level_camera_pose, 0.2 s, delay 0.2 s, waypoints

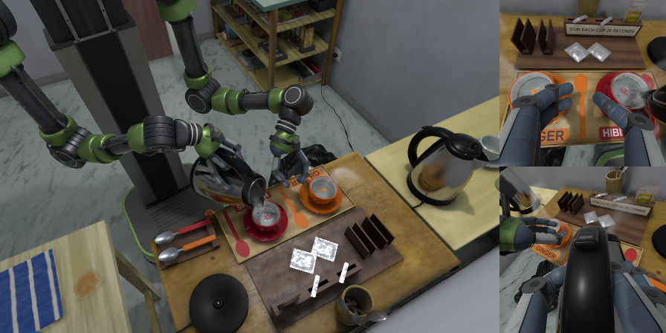R -47 664 501, 70 65 -31, -49 12 -86, 15, tips 0 -10 145, 12 -21 108, -12 64 148. L 111 735 505, 24 72 -65, -94 0 -35, 27, tips 0 23 146, 12 -21 147, -12 -21 146. Base. Camera 865, -2 80 61, 100 3 0
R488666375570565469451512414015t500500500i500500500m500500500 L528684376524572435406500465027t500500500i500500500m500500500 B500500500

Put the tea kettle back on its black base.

R488665375568566470451512414000t500517492i500494494m499479503 Lt500501500i500501500 B500501500
